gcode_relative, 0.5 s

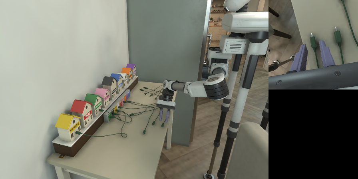R 523 224 38, 3 50 -87, 100 -6 0, 28. Base. Camera 381 1132 642, 32 -86 -40, -94 -33 -3

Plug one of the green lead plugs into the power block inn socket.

G91 G1 X-0.2 Y10.0 Z-18.6 A0.0 B0.0 C0.0 S22.7
